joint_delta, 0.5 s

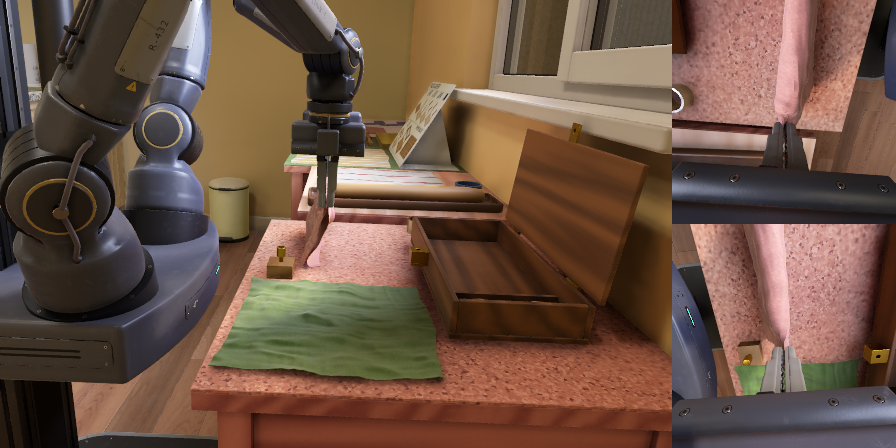R joints -26 34 22 102 -29 65 -27, 362 30 115, 0 0 -100, 100 -1 0, 2. L joints 5 7 8 116 -24 61 -74, 363 244 116, -1 0 -100, -100 1 1, 2. Torso joints 390. Base. Camera 374 -779 314, 1 96 -28, 100 1 4

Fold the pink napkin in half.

R536611457432449442459501 L510657478426455417522503 B500500500
